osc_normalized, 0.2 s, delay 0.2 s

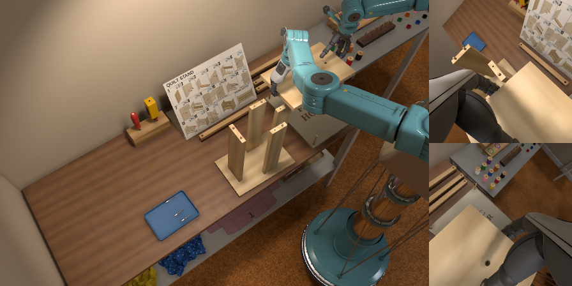R 513 -109 1265, 7 53 -85, -12 -84 -53, 96, tips 15 -12 123, 21 106 124, 3 106 125. L 543 107 1267, -6 -52 -85, -11 -84 53, 96, tips 15 12 123, 21 -108 123, 4 -108 125. Base. Camera 6 910 2397, 39 -32 -86, -66 -75 -2

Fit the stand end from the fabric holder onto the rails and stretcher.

[0.000, 0.000, 0.000, 0.000, 0.000, 0.000, -0.84, 0.000, 0.000, 0.000, 0.006, 0.000, -0.001, 0.000, 0.000, 0.000, 0.000, 0.000, 0.000, 0.000, 0.000, 0.000, -0.87, 0.000, 0.000, 0.000, 0.000, 0.000, 0.000, 0.000, 0.000, 0.000, 0.000, 0.125, -0.002]
